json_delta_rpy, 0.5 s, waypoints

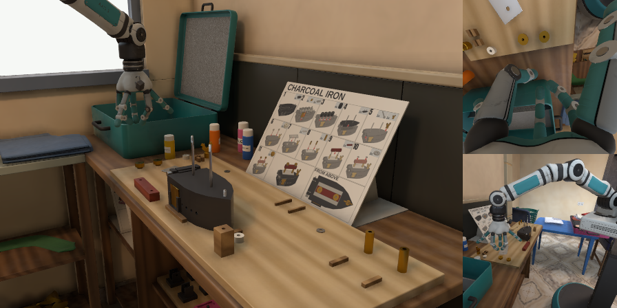R 460 584 152, 0 0 -100, -78 62 0, 23, tips 0 -20 146, 113 -37 129, 12 16 146, -11 16 147, -113 -37 129. Base. Camera 613 -727 428, 10 95 -29, 99 -10 -1

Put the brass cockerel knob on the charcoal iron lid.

{"arm": {"position": {"x": 0.1, "y": -0.3, "z": 0.3}, "thumb": {"thumb_x": 0.0, "thumb_y": 0.6, "thumb_z": 0.5}, "middle": {"middle_x": 0.0, "middle_y": 0.4, "middle_z": 0.3}, "ring": {"ring_x": 0.3, "ring_y": -0.3, "ring_z": 0.2}, "little": {"little_x": -1.4, "little_y": -0.6, "little_z": -1.3}}, "base": {"forward": 110.9, "left": 9.7, "turn_left": 0.0}}
